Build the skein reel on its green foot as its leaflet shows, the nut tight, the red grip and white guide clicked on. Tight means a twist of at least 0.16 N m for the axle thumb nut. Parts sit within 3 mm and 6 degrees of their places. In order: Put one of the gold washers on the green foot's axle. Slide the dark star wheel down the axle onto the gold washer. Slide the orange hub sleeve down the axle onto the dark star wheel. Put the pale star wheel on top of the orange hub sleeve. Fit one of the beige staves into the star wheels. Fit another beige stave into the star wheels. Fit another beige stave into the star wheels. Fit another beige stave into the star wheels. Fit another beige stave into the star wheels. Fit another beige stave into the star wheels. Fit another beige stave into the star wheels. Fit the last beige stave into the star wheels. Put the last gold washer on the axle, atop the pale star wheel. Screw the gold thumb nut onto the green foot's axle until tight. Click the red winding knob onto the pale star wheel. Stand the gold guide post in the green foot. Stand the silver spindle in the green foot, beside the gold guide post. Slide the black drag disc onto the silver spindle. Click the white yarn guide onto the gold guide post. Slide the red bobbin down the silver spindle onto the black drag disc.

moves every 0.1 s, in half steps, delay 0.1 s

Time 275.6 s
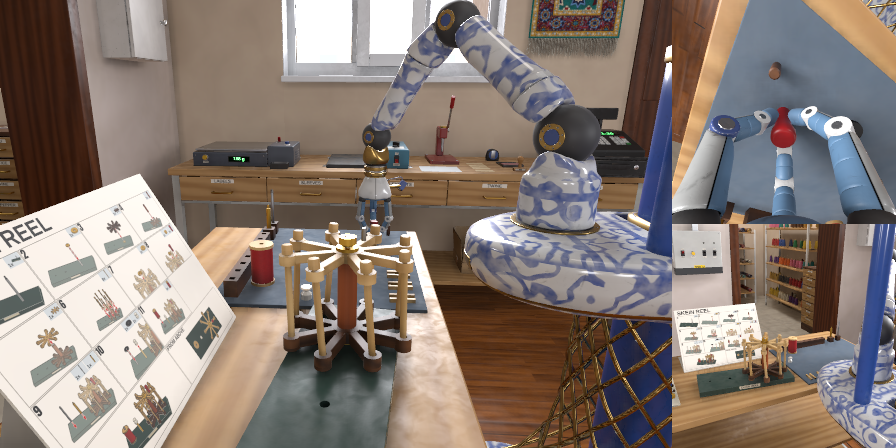C516 R528593551500600500496500400011t500485646i512507646m490507646e567467517

hold
hold
hold
R502500501
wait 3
R498480487m515489490
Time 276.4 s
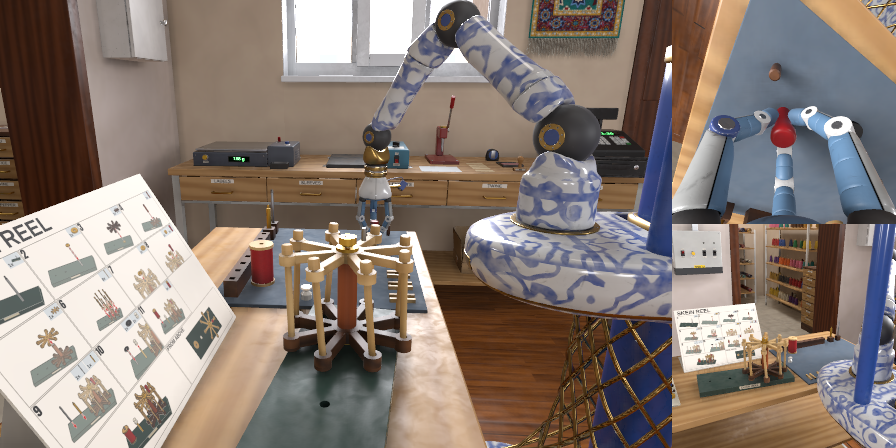C516 R529593551500600500496500400011t500485646i512507646m490507646e567467517

R497458475
R494440454
R491432435500498500500
R491428424
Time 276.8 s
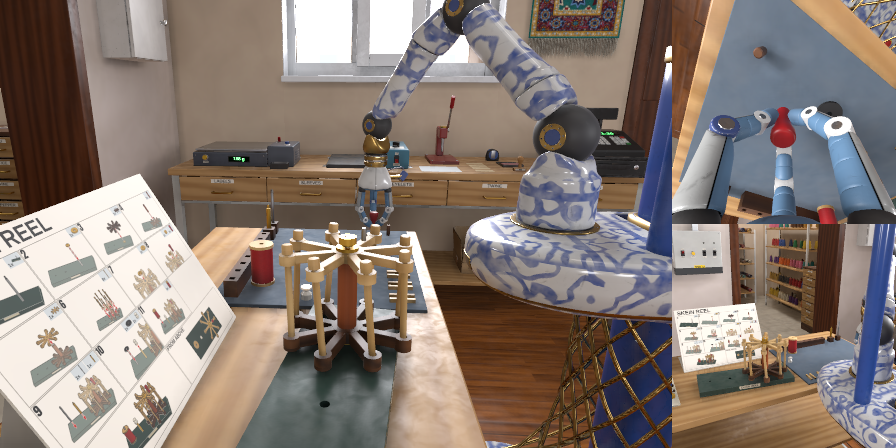C516 R528585545499600500496500400011t500485646i512507646m489506646e569461512

R490430418499496497500
R488434417
R488434417498498499500
R489434415498498499500
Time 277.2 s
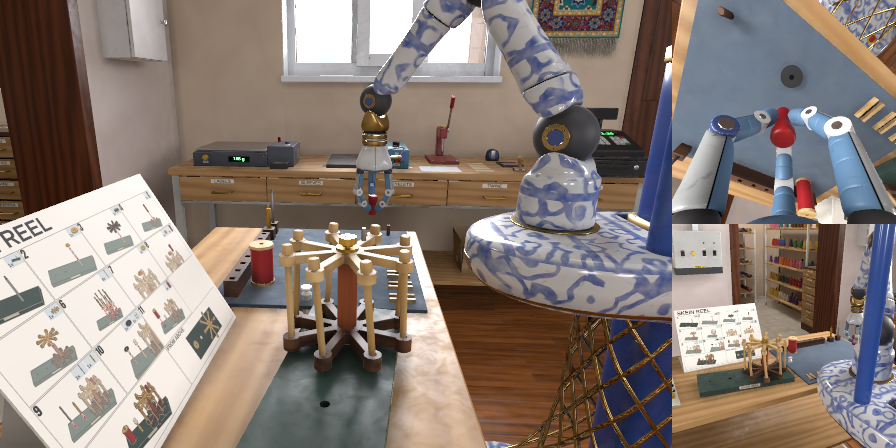C516 R526570528500600501498501400011t500485646i512507646m489506646e574449497

R490434414497496498500
R489434415497496498500t500514493i484489490
R489434415
R489438411498498499500
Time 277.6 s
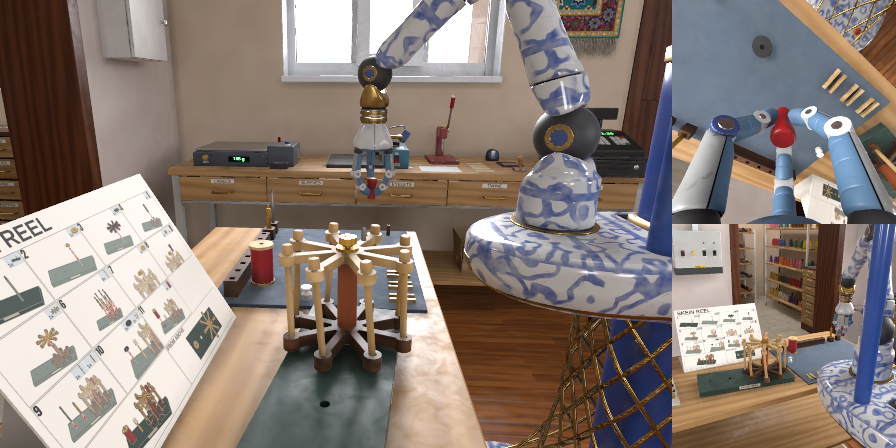C516 R523554508500600500501500400011t500485646i512507646m489506646e581442485

R488444410499496497500
R486454404498496496500
R485466399497496498500
R485482396498496499500
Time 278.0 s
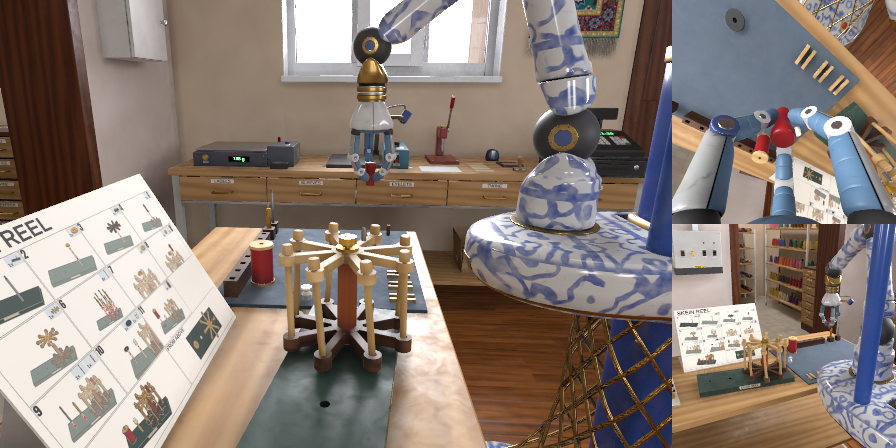C516 R520543488502600501503501400011t500485646i512507646m489506646e588439475

R486494394498496499500
R487500393498496499500
R487500393498496499500
R487500396
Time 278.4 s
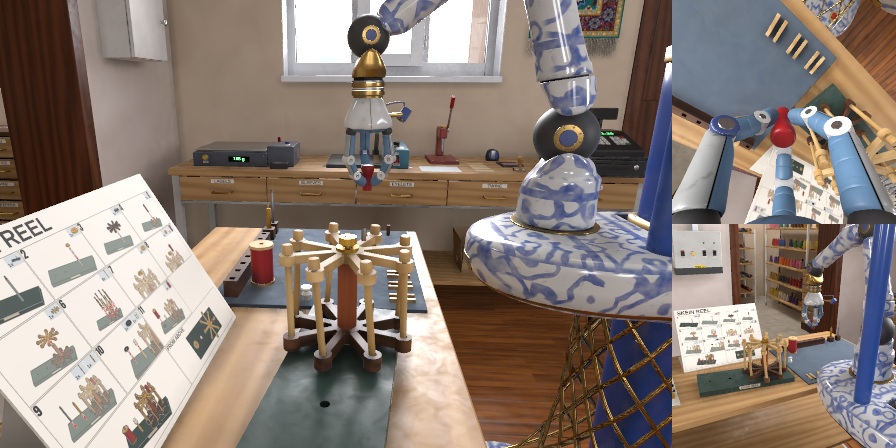C516 R517541465502600501506501400011t500485646i512506646m489506646e587439471

R487500393498496499500
R487500393
R486500394497496501500
R487502396497496501500
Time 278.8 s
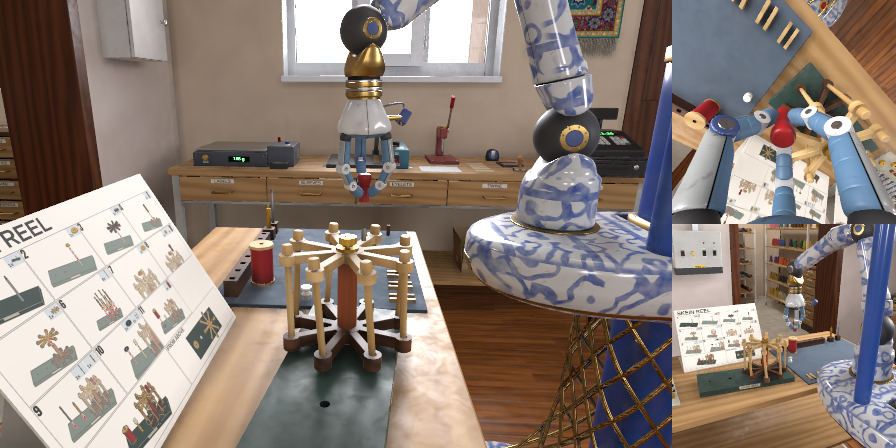C516 R514541442503600501508501400011t500485646i512506646m489506646e581440467

R489504401498496499500
R490506421
R493508446
R496504472
